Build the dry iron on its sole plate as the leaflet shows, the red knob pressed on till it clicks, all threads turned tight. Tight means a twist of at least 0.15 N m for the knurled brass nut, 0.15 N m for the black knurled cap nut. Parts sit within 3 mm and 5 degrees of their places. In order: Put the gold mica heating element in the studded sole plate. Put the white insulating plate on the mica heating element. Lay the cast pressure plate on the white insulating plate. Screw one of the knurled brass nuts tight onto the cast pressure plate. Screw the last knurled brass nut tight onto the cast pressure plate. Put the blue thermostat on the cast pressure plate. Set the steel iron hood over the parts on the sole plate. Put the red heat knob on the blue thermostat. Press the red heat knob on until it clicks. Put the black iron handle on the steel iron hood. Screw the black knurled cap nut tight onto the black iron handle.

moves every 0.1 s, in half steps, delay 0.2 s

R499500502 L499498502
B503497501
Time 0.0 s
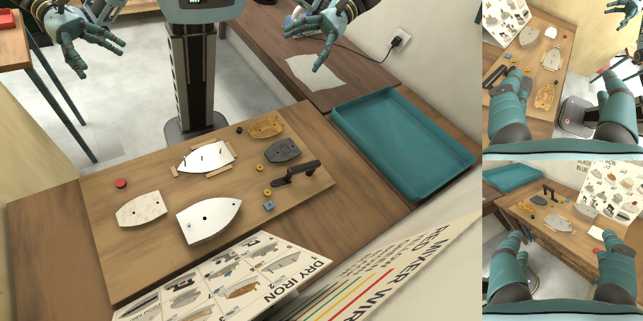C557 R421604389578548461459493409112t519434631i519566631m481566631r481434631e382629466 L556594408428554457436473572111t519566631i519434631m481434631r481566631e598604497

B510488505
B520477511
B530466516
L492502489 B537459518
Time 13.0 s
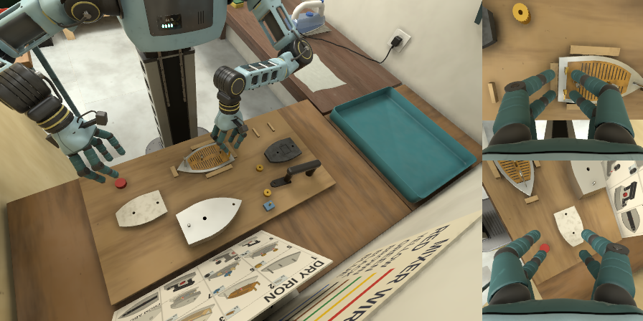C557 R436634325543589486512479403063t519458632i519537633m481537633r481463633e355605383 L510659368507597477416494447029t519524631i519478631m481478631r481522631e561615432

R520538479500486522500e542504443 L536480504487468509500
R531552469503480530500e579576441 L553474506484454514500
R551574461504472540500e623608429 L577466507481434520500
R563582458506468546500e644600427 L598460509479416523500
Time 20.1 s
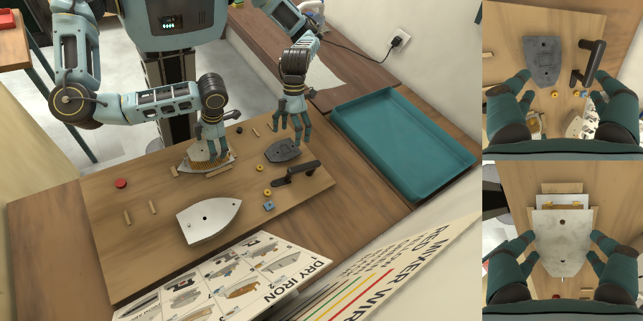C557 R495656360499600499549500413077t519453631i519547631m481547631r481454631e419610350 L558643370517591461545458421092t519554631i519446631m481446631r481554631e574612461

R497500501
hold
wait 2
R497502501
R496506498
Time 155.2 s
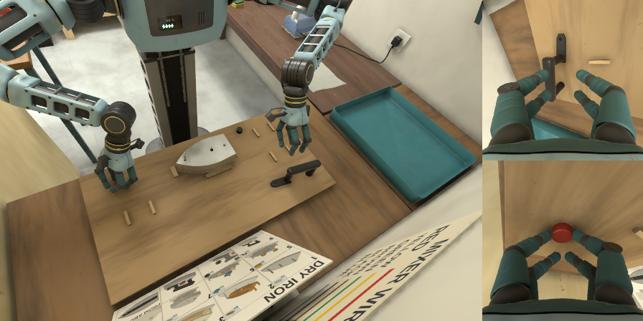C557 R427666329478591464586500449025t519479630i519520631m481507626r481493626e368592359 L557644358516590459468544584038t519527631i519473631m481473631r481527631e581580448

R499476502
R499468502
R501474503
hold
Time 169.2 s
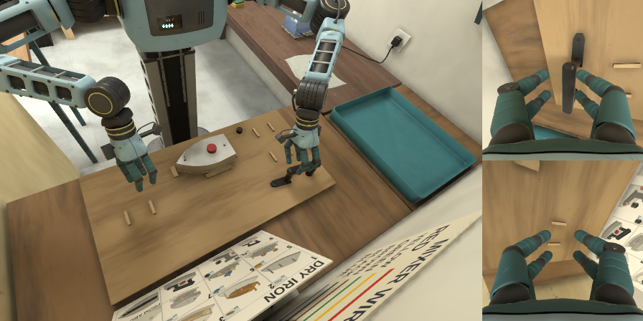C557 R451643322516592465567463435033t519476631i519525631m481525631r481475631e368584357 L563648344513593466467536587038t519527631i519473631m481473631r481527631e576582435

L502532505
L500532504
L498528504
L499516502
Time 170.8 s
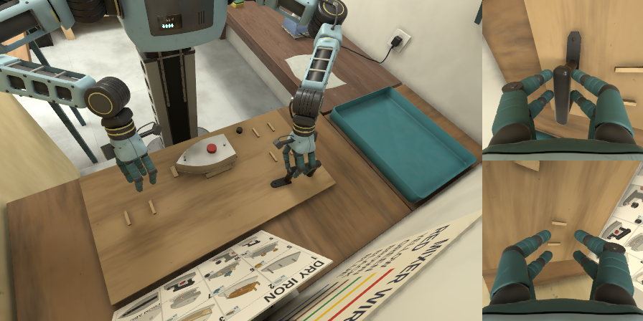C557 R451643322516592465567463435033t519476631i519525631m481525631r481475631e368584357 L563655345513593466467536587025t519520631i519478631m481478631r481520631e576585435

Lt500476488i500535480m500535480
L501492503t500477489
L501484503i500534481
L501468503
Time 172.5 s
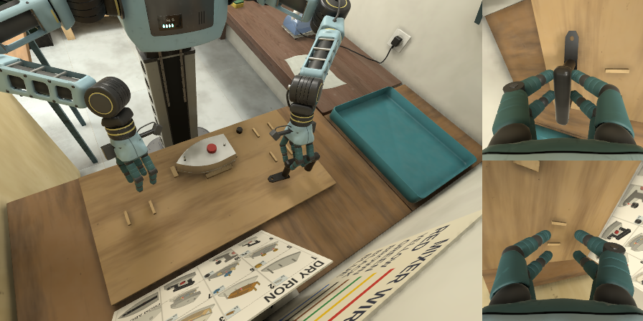C557 R452643322516592465567464435033t519476631i519525631m481525631r481475631e368584357 L556645346513594467465535587020t519518630i519481630m481481630r481518631e576581435

L355470526506492501500
L353470525505492503500
L352472527505492503500
L352474527505494503500
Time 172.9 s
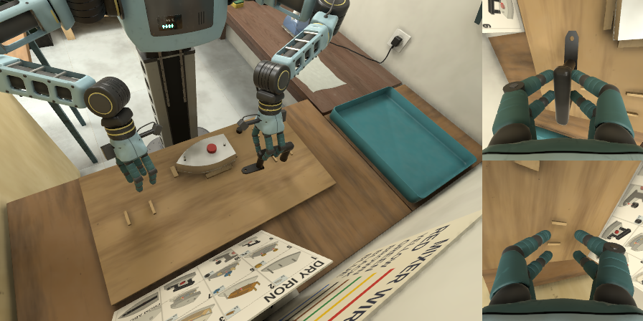C557 R451643322516592465567463435033t519476631i519525631m481525631r481475631e368584357 L530639350514594470461533586020t519518630i519481630m481481630r481518631e570577426

L357478527506494501500
L362482525506494501500
L377486521504494502500
L396492520504494502500
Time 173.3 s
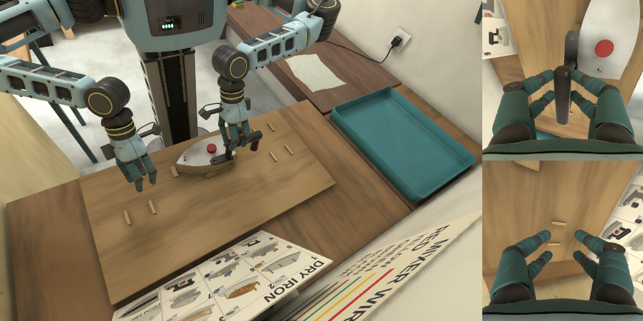C557 R451643322516592465567463435033t519476631i519525631m481525631r481475631e368584357 L509636354514595474458530586020t519518630i519481630m481481630r481518631e562576417

L420500516
L444506514
L467506508
hold
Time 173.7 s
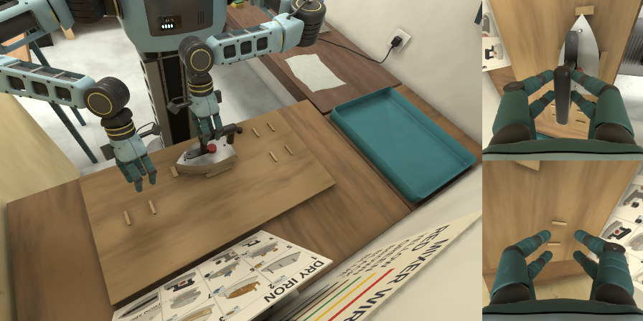C557 R451643322516592465567463435033t519476631i519525631m481525631r481475631e368584357 L492635356515596476455528585020t519518630i519481630m481481630r481518631e551576408

hold
hold
L498498504501498498500
L497498505502496496500
hold
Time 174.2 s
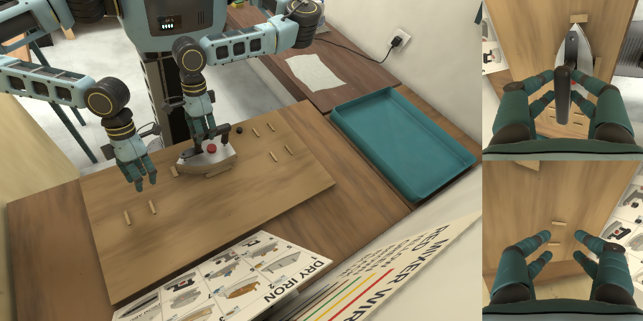C557 R451643322516592465567463435033t519476631i519525631m481525631r481475631e368584357 L489636357514596476455528585020t519518630i519481630m481481630r481518631e548576407

hold
L500498504499500497500
hold
hold
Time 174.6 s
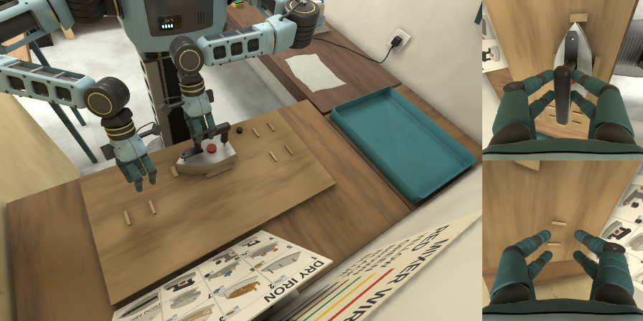C557 R451643322516592465567463435033t519476631i519525631m481525631r481475631e368584357 L488636357516596477454528584020t519518630i519481630m481481630r481518631e546576406

hold
L499500502
L501502503501498498500
L501506503
L501508503
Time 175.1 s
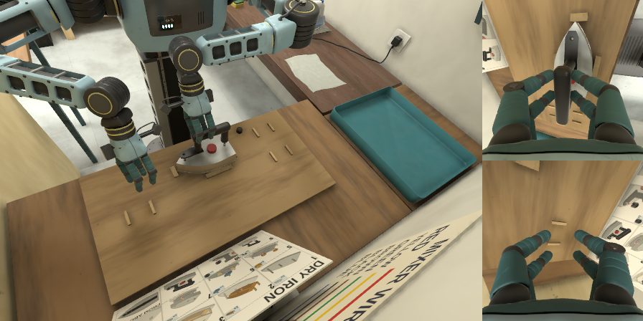C557 R451643322516592465567463435033t519476631i519525631m481525631r481475631e368584357 L488636357517596477454529584020t519518630i519481630m481481630r481518631e546576406

L501512503
L501514503
L501516503
L500516504
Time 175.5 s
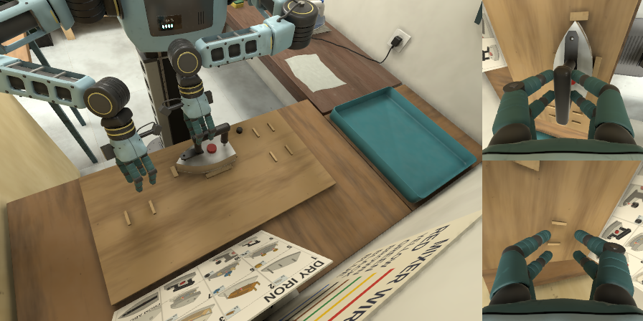C557 R451643322516592465567463435033t519476631i519525631m481525631r481475631e368584357 L488638357518596478454528584020t519518630i519481630m481481630r481518631e545577405

L500514504
L500512504
L501506503
hold
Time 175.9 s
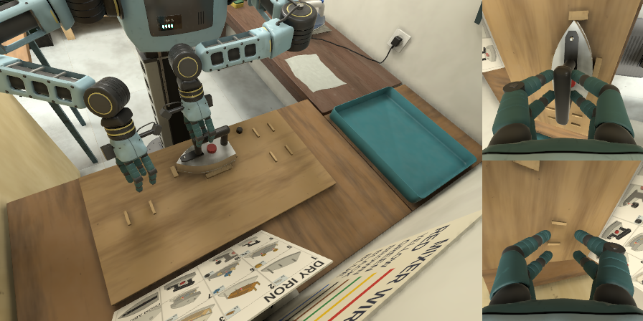C557 R451643322516592465567463435033t519476631i519525631m481525631r481475631e368584357 L488641357518596478454528584020t519518630i519481630m481481630r481518631e545578405

hold
Lt500483493i500527487m500527486r500471485
Lt500494498i500510497m500510497r500490496
Lt500501500i500499500m500499500r500501500
Lt500503500i500497500m500497500r500503500
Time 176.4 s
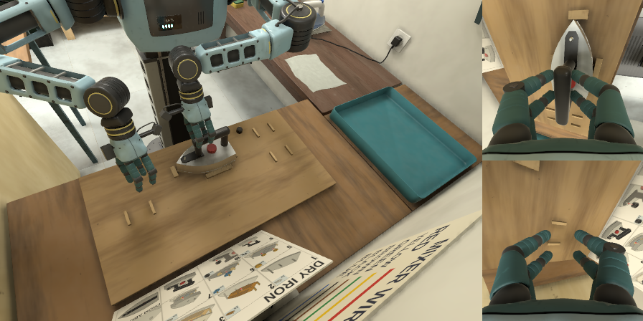C557 R451643322516592465567463435033t519476631i519525631m481525631r481475631e368584357 L488642357518596478454529584021t519518630i519481630m481481630r481519631e545578405

Lt500503500i500496500m500496500r500503500
hold
Lr500502500
hold
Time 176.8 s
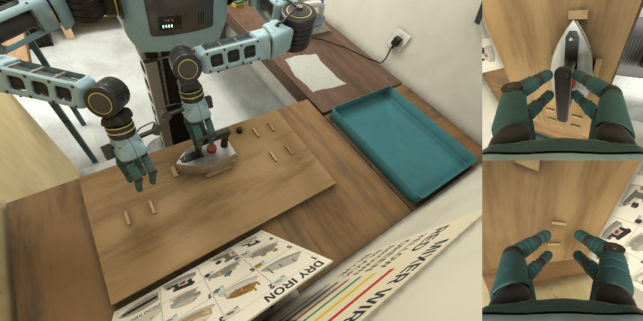C557 R451643322516592465567463435033t519476631i519525631m481525631r481475631e368584357 L488642357518596478454528584028t519522630i519478630m481477630r481522631e545578405

Lt500501500r500502500
Lt500502500i500499500m500499500r500502500
Li500498500m500498500r500502500
Lt500502501i500498501m500498501
L501494503r500501500
L503474504499500502500
R502494505 L509452504498500504500t500503500i500497500m500497500r500503500
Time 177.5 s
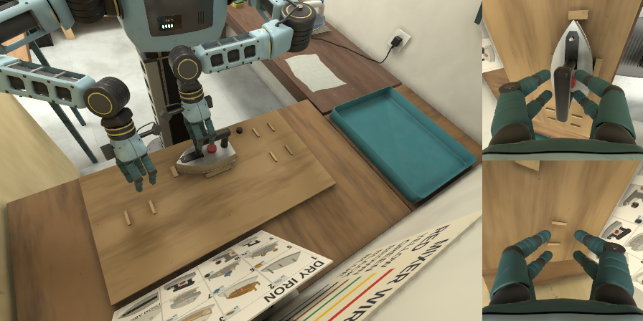C557 R451643322516592465567463435033t519476631i519525631m481525631r481475631e368584357 L488641357518596478454528584034t519525631i519475631m481475631r481525631e545578405

R508478511500502500500 L546438512489502513500
R518458522503506499500 L587434519478504522500i500498500m500498500
R543446548509512496500 L629446529471506526500
R570442575513520491500 L652462536471506521500
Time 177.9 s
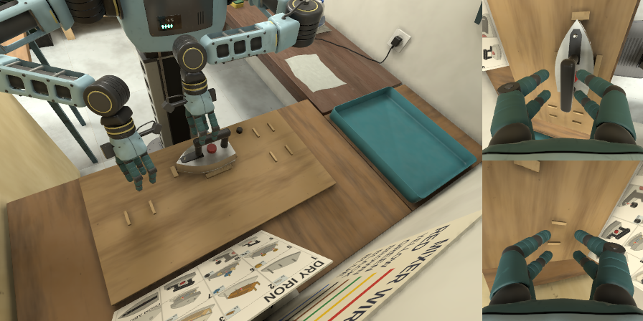C557 R452641323516592465566464434033t519476631i519525631m481525631r481475631e369583357 L493633358512595472453530583039t519528631i519472631m481472631r481528631e554575411

R588452597519526485500 L661478536479502510500
R595462610520530479500 L661490536487500498500
R598478616521532475500 L660500533497498487500
R601490620522532473500e597516459 L660510533504496482500
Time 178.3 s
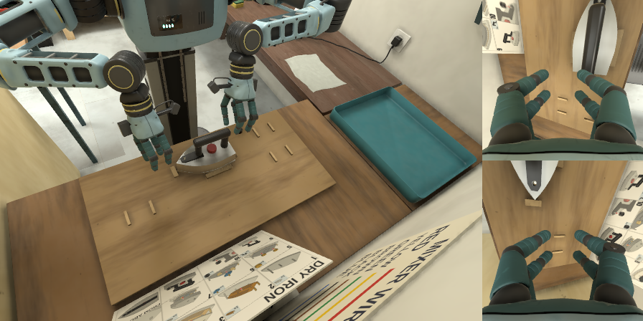C557 R463633335518594470556465425033t519476631i519525631m481525631r481475631e375583352 L516628363502591460452536580040t519528631i519472631m481472631r481528631e572575429

R604500619522532473500 L658520532506494479500
R604508619525532477500 L657530531507494477500
R603518621526532484500 L648544531505496480500
R604528619528532494500 L633558529505496485500
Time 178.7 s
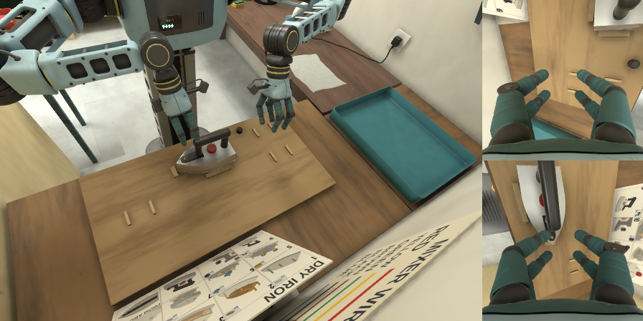C557 R481631354527594477535468412033t519476631i519525631m481525631r481475631e391586345 L543629367512591461454540579040t519528631i519472631m481472631r481528631e582576449

R603538616528532507500 L600566523
R600550613529534519500 L564564514501498494500
R595566606527532531500 L530544508
R585580594523530538500 L509524504
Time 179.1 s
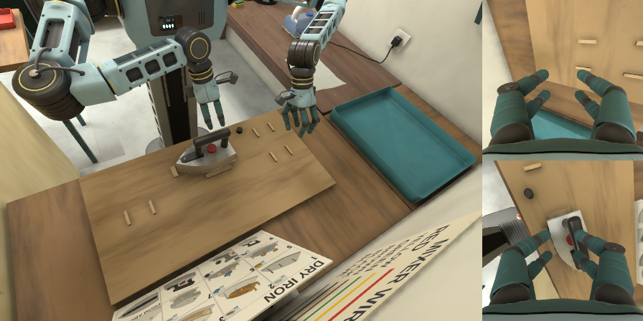C557 R499636374525596487517482403033t519476631i519525631m481525631r481475631e416592343 L564639372519591463455541579040t519528631i519472631m481472631r481528631e584578461

R567590576519524538500 L499506502498500499500
R548592555513518531500
R526582533508510520500
R512568517504506511500
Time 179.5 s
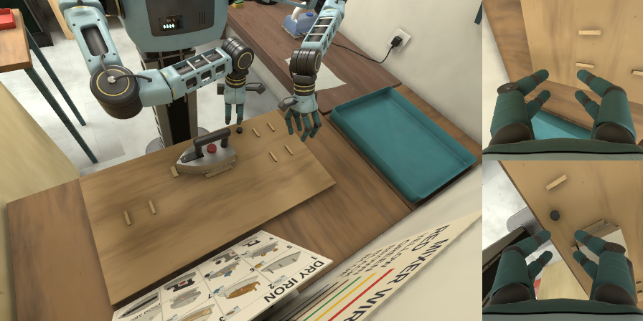C557 R513651391500600498501498400033t519476631i519525631m481525631r481475631e446600355 L567644372520591463456542579040t519528631i519472631m481472631r481528631e584580463

R503544504
hold
R498506499
L497498501
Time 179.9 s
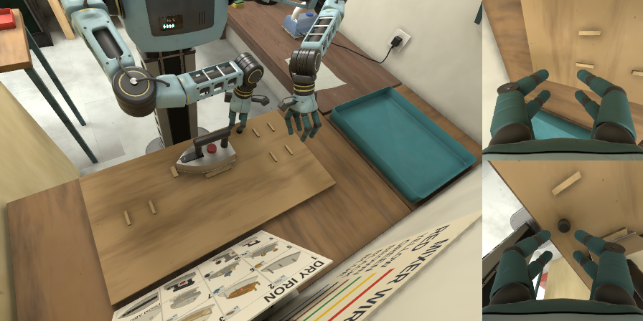C557 R515660393494600500498500400033t519476631i519525631m481525631r481475631e450603358 L567644372520590463456543579040t519528631i519472631m481472631r481528631e584580463

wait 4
R496500498 L496498500
L494496499
hold
R496498500
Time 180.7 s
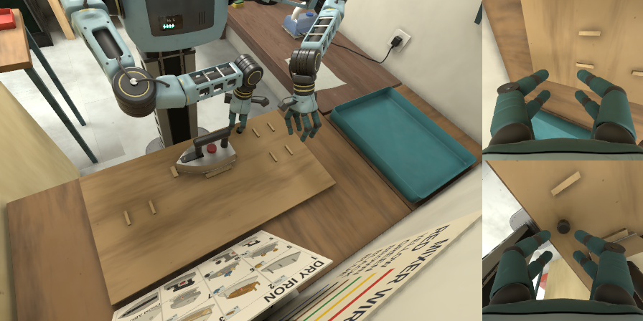C557 R515661392495600500498500400033t519476631i519525631m481525631r481475631e450603358 L567643372520590463456543579040t519528631i519472631m481472631r481528631e584580463

hold
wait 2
R497506501
R498514499
R498526499
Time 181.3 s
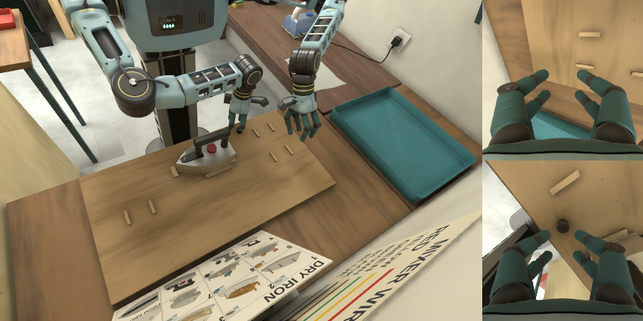C557 R515661392495600500499500400033t519476631i519525631m481525631r481475631e449603358 L567643372520590463456543579040t519528631i519472631m481472631r481528631e584580462

R500530500
R497530501
R497524501
R497516501
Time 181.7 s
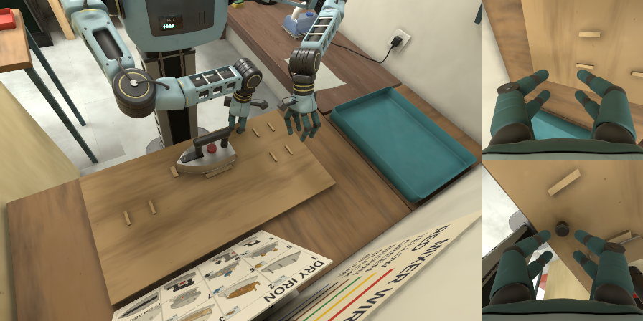C557 R515664392495600500498500400033t519476631i519525631m481525631r481475631e449604359 L567643372520590463456543579040t519528631i519472631m481472631r481528631e584580462

hold
hold
Rt500505500i500494500m500494500r500506500
Ri500489500m500489500r500510500
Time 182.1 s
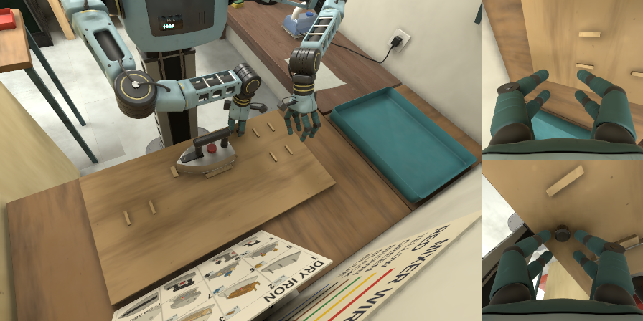C557 R515668392495600500499500400033t519476631i519525631m481525631r481475631e449606359 L567643372520590463456543579040t519528631i519472631m481472631r481528631e584580462

Rt500505500i500495500m500495500r500505500
Rt500505500i500494500m500495500r500505500
Rt500505500m500497500r500504500
Rt500503499i500493498m500494498r500506498
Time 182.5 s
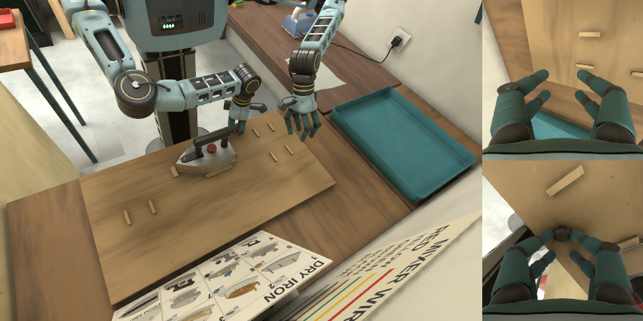C557 R515668392495600500499500400021t519480631i519518631m481518631r481482631e449606359 L567643372520590463456543579040t519528631i519472631m481472631r481528631e584580462

Rt500506497i500487495m500489496r500511496
Rt500510495i500482492m500485493r500514493
R497498501t500510496m500488495r500511495
R497492501t500511497m500492497r500508497
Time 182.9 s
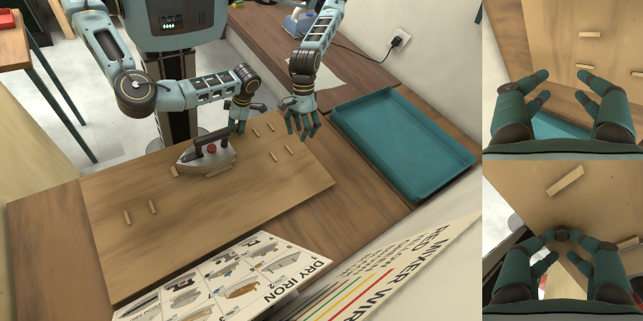C557 R515668392495600500499500400018t519482631i519516631m481512630r481488630e449606359 L567643372520590463456543579040t519528631i519472631m481472631r481528631e584580462

R497486501
R497476501
R497468501
R497474501
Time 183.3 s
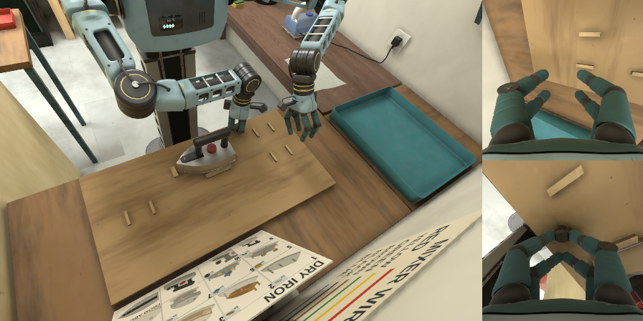C557 R515667392495600500499500400016t519483631i519515631m481506628r481494628e449605359 L567643372520590463456543579040t519528631i519472631m481472631r481528631e584580462

R497484501
hold
hold
hold
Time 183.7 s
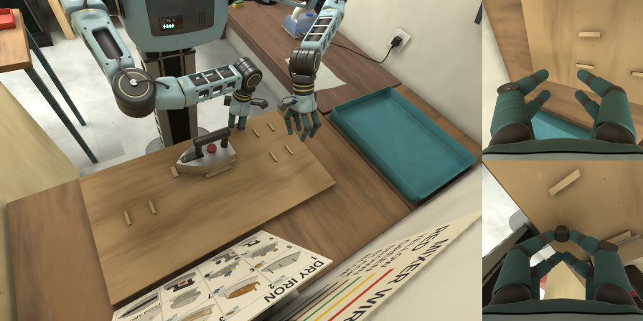C557 R515663392495600500498500400016t519483631i519515631m481506628r481494628e449604358 L567643372520590463456543579040t519528631i519472631m481472631r481528631e584580462

R496476498502498501500e498498499
R494450495502496501500
R480416481501484498500
R466396465500472500500 L497500501
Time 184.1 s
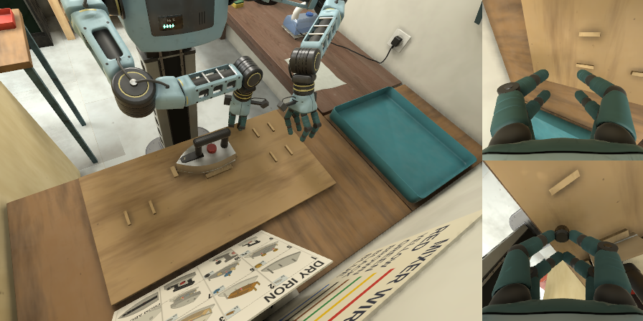C557 R515661392494600500499500400016t519483631i519515631m481506628r481494628e449604358 L567643372520590463456543579040t519528631i519472631m481472631r481528631e584580462

R446394442500454500500
R431402423500440500500e432438444
R420422409500428500500e411434442
R412438403499424502500e401438448
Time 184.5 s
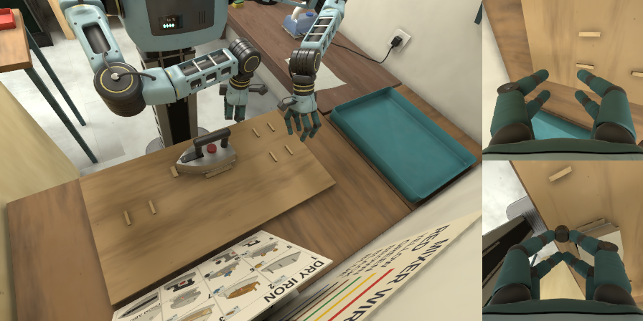C557 R508642384496600499521500402016t519483631i519515631m481506628r481494628e442595350 L567643372520590463456543579040t519528631i519472631m481472631r481528631e584580462

R410456399501420503500e393456460 Le499494497
R408468398501418503500
R409480396501418503500
R407490395498418504500
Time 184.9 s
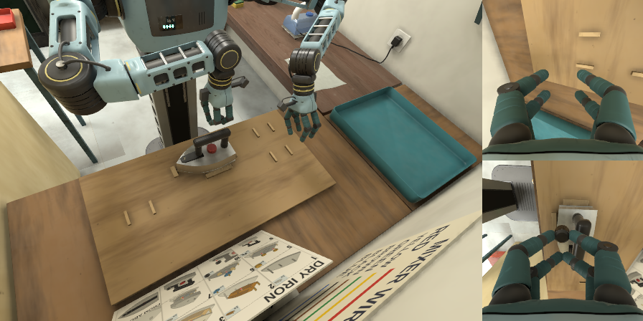C557 R493634367496600498562500422016t519483631i519515631m481506628r481494628e424586343 L567643372520590463456543579040t519528631i519472631m481472631r481528631e584580462

R409506396498418504500
R412524403498422504500
R436554430498444504500
R463578462498470504500
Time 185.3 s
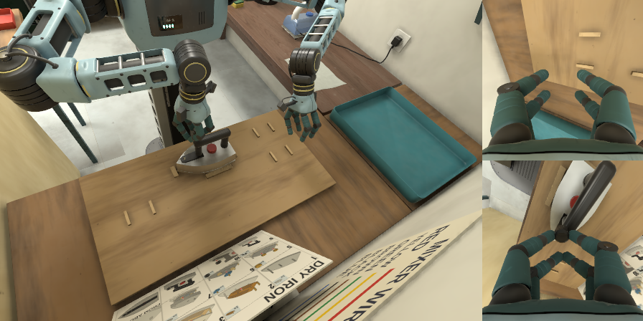C557 R480633352497600496589501453016t519483631i519515631m481506628r481494628e409585342 L567643372520590463456543579040t519528631i519472631m481472631r481528631e584580462

R486582488499488502500
R496570500
R499542502
hold
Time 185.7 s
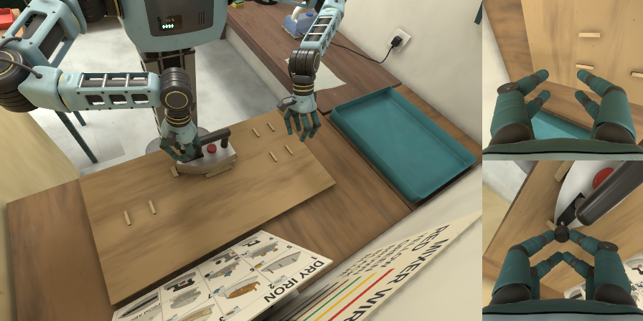C557 R474645345496600495596502471016t519483631i519515631m481506628r481494628e400588343 L566643372520591463456543579040t519528631i519472631m481472631r481528631e584580462

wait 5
R498500504
hold
hold
hold
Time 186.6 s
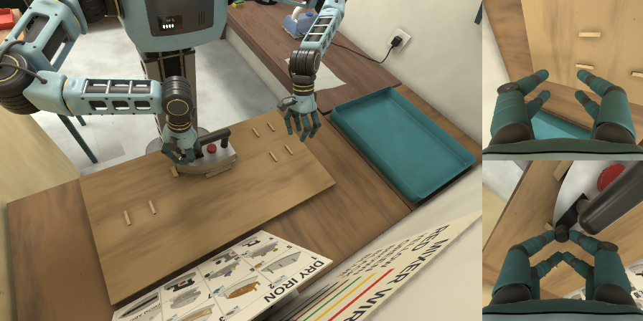C557 R474649345496600495596502472016t519483631i519515631m481506628r481494628e400590343 L567643372520590463456543579040t519528631i519472631m481472631r481528631e584580462

R497500501
R498504499499500497500
R498506499
R497510501
R497512501
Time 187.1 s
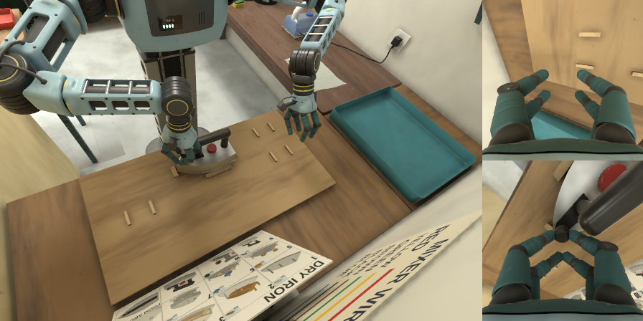C557 R474649345497600495596501471016t519483631i519515631m481506628r481494628e400590343 L567643372520590463456543579040t519528631i519472631m481472631r481528631e584580462

R497514501
R499514502
R499510502500504500500
R496506503500522500500
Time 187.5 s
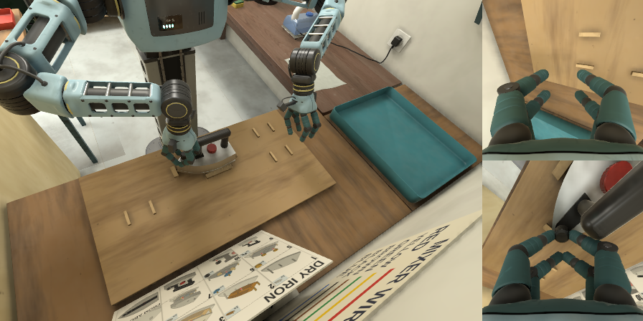C557 R474652345497600495596501472016t519483631i519515631m481506628r481494628e399591344 L566643372520590463456543579040t519528631i519472631m481472631r481528631e584580462

R491502504500546500500
R487500507500580500500
R484500510500606500500
R484500514500624500500
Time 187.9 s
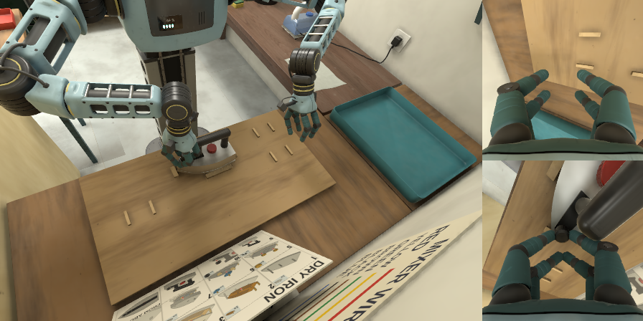C557 R473653345497600495590501457016t519483631i519516631m481506628r481494628e399592344 L567643372520590463456543579040t519528631i519472631m481472631r481528631e584580462

R485500517500630500500
R490500520500632500500
R492500521500630500500
R496500518500612500500
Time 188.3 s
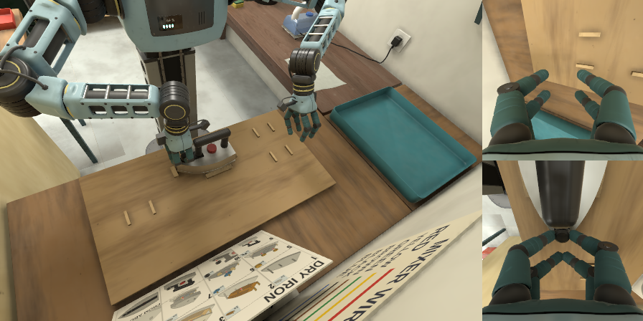C557 R471653347494600499541501409016t518483631i519516631m481506628r481494628e398594345 L567643372520591463456543579040t519528631i519472631m481472631r481528631e584580462

R497500514500588500500
R497500510500552500500
R497500505500526500500
hold
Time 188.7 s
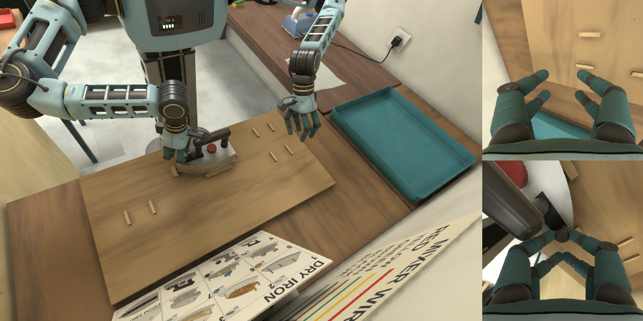C557 R471653350495600502480501402016t519483631i519516631m481506628r481494628e397596345 L567643372520590463456543579040t519528631i519472631m481472631r481528631e584580462

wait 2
Rt500508497i500487496m500495498r500505498
Rt500503499i500496499m500498499r500502499
Rt500499500i500501500m500501500r500499500
R497498501t500497500i500503500m500503500r500497500
Rt500496500i500504500m500505500r500495500
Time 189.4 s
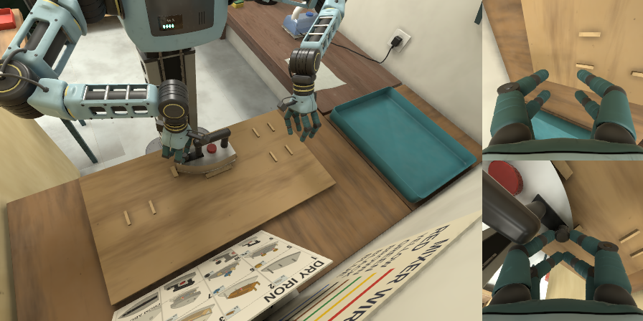C557 R471653350495600502474501404017t519483631i519516631m481506628r481493628e397596346 L567643372520590463456543579040t519528631i519472631m481472631r481528631e584580462

Rm500504500r500496500
Ri500502500m500506501r500494501
Rm500507502r500493502
Rm500508502r500492502
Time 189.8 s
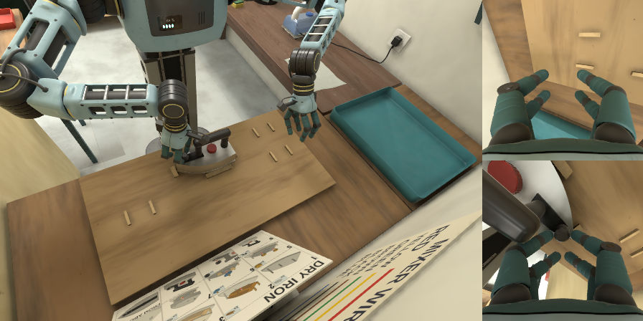C557 R470653350495600502474501404025t519479631i519520631m481511628r481489628e397596346 L566643372520590463456543579040t519528631i519472631m481472631r481528631e584580462

hold
Rm500505501r500495501
Rm500503501r500497501
R499500502500496500500
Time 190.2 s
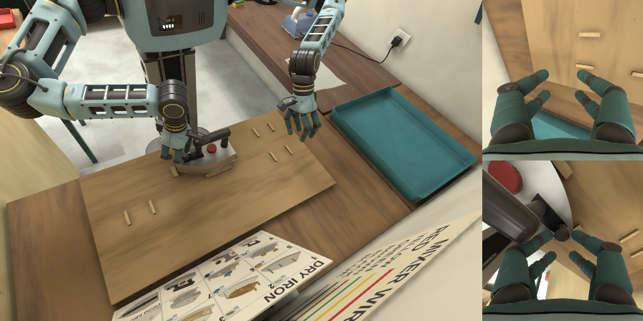C557 R471653350495600502474501404026t519479631i519521631m481519630r481481630e397596345 L566643372520590463456543579040t519528631i519472631m481472631r481528631e584580462

R498504499497478492500
R496508496496456482500
R494510490496428471500
R494510486500408464500
R497508483506396461500
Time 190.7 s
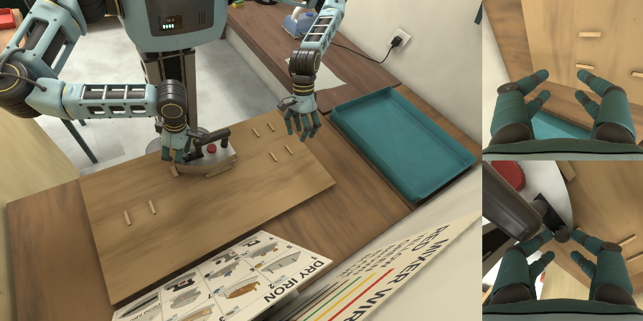C557 R471653350498600501484501401026t519479631i519521631m481521631r481479631e395596346 L567643372520591463456543579040t519528631i519472631m481472631r481528631e584580462

R501506480513392462500
R505506480517390466500
R509506482519392471500t500505500i500495500m500496500r500504500
R512502486514402480500e533502487
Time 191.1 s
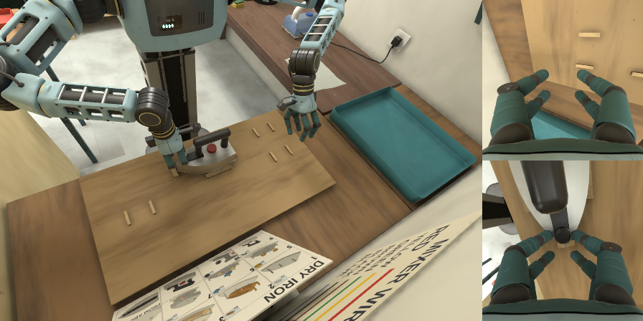C557 R471655347517598508539501408026t519479631i519521631m481521631r481479631e385595349 L566643372520590463456543579040t519528631i519472631m481472631r481528631e584580462

R511500492507424490500t500505500m500495500r500504500
R503498499502480496500t500502499i500496498m500497499r500503499
R494498508500540500500t500506498i500490496m500492497r500508497
R484498514498592499500t500510496i500485494m500487495r500513495
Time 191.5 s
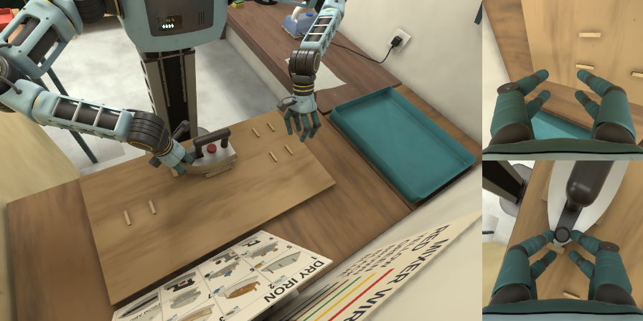C557 R473656345518594529585500447019t519482631i519518631m481517631r481483631e389595348 L566643372520591463456543579040t519528631i519472631m481472631r481528631e584579462

R482498522498622499500t500510496m500488495r500512495
R485498526500636500500m500493497r500507497
R490498529501640498500t500510496i500485494m500495498r500505498
R496498530501642498500t500510497i500484494
